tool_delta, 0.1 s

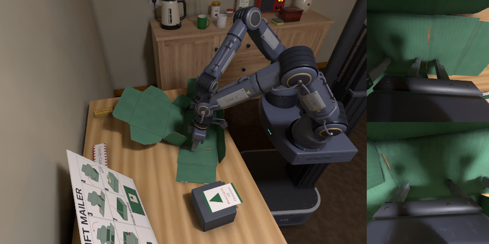R 55 740 806, -17 98 3, -12 1 -99, 99. L 41 734 645, -19 98 2, -12 0 -99, 39. Base. Camera 758, -1 68 73, 100 1 0

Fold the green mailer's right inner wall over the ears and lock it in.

R502500509500500499500 L470499475500510500500 B500500500
